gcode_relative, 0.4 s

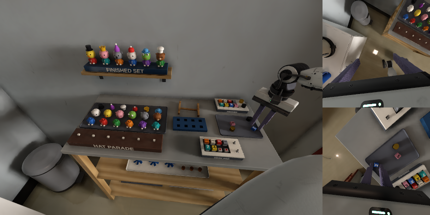R 295 -621 39, 0 0 -100, 99 16 0, 23. L 508 302 311, 0 0 -100, 0 -100 0, 128. Base. Head -29 42. Camera 143 -40 518, 65 -36 -67, -48 -88 0

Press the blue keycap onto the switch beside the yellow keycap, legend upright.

T1 G91 G1 X0.2 Y0.5 Z-2.6 A0.3 B0.0 C-0.3 S23.3
